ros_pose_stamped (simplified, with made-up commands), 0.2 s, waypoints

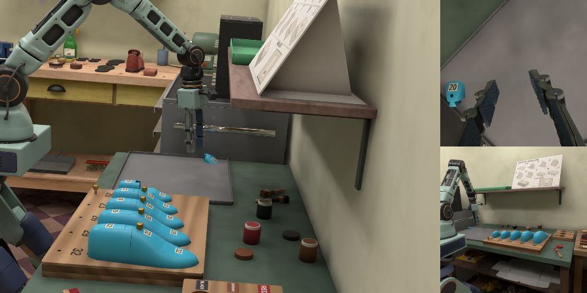R 543 220 103, 12 1 -99, -42 -91 -6, 51. Base. Camera 593 -1533 573, 2 97 -26, 100 0 8
pose: {position: {x: 0.5430, y: 0.2200, z: 0.1026}, orientation: {x: -0.974, y: 0.217, z: -0.056, w: 0.020}}
gripper: {position: 0.0514}
base: {forward: 0.0000, left: 0.0000, turn_left: 0.000}

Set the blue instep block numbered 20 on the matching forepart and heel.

pose: {position: {x: 0.5613, y: 0.2750, z: 0.0906}, orientation: {x: -0.965, y: 0.251, z: -0.065, w: 0.035}}
base: {forward: -0.0002, left: 0.0000, turn_left: 0.000}
